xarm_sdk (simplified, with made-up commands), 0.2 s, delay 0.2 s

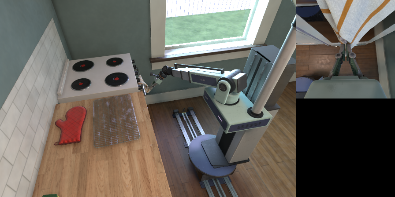R 470 -524 697, 68 0 -73, 0 -100 0, 2. Base. Camera 710 816 1788, -12 -73 -67, -98 19 -3
arm.set_servo_cartesian([470.1, -524.3, 697.1, 179.8, -42.8, 0.2])
arm.set_gripper_position(20)
base.move(0.0, 0.0, 0.0)

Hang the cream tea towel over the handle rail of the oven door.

arm.set_servo_cartesian([487.0, -524.6, 633.4, 180.1, -44.6, 0.0])
arm.set_gripper_position(36)
